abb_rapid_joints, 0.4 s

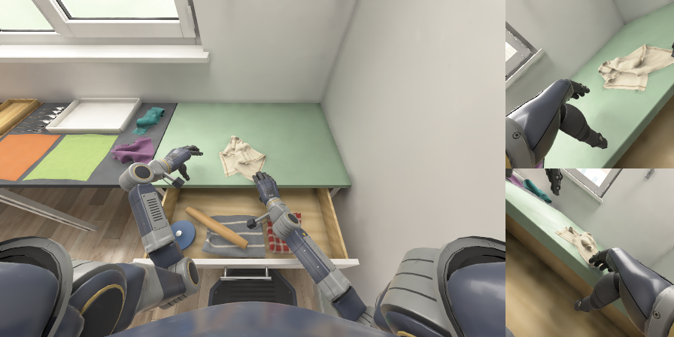R joints -43 -14 11 97 -44 -19 51, 459 -24 784, 52 18 -83, 79 25 55, 86, tips 15 -1 125, 21 100 126, 4 100 125, -12 97 122, -28 96 107. L joints -5 11 31 102 37 -73 -48, 518 243 871, 31 -14 -94, -87 36 -34, 96, tips 15 11 123, 21 -105 124, 4 -106 125, -13 -106 122, -28 -104 103. Torso joints 575. Base. Head 0 54. Camera 105 0 1426, 58 0 -81, 0 -100 0
T_ROB_R: MoveAbsJ [-43.3,-13.6,10.5,96.7,-44.3,-18.8,50.9], vmax, fine, tool0;
T_ROB_R: g_MoveTo 85.8;
T_ROB_R: Set_thumb [15.0,-1.2,124.9];
T_ROB_R: Set_index [21.4,99.5,125.5];
T_ROB_R: Set_middle [4.2,99.7,125.0];
T_ROB_R: Set_ring [-12.1,96.5,121.8];
T_ROB_R: Set_little [-27.6,95.7,106.7];
T_ROB_L: MoveAbsJ [-5.2,11.0,31.4,102.3,36.7,-72.9,-48.4], vmax, fine, tool0;
T_ROB_L: g_MoveTo 96.0;
T_ROB_L: Set_thumb [15.5,11.2,123.2];
T_ROB_L: Set_index [21.2,-104.9,124.5];
T_ROB_L: Set_middle [3.6,-105.9,125.4];
T_ROB_L: Set_ring [-12.9,-106.3,121.6];
T_ROB_L: Set_little [-27.9,-103.6,102.6];
Set_torso [575.0];
Set_base [0.0,0.0,0.0];
Set_head [0.0,54.3];

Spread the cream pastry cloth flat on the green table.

T_ROB_R: MoveAbsJ [-40.6,-16.5,10.5,96.8,-47.2,-13.1,53.4], vmax, fine, tool0;
T_ROB_R: g_MoveTo 78.2;
T_ROB_R: Set_thumb [15.0,2.1,124.9];
T_ROB_R: Set_index [20.9,96.5,126.1];
T_ROB_R: Set_middle [4.3,96.1,125.1];
T_ROB_R: Set_ring [-12.1,94.5,121.8];
T_ROB_R: Set_little [-27.8,95.5,107.3];
T_ROB_L: g_MoveTo 95.5;
T_ROB_L: Set_thumb [15.5,11.4,123.1];
T_ROB_L: Set_index [21.2,-104.1,124.6];
T_ROB_L: Set_middle [3.6,-105.8,125.4];
T_ROB_L: Set_ring [-12.8,-106.2,121.7];
T_ROB_L: Set_little [-27.9,-103.8,102.7];
Set_base [-0.1,0.0,0.0];
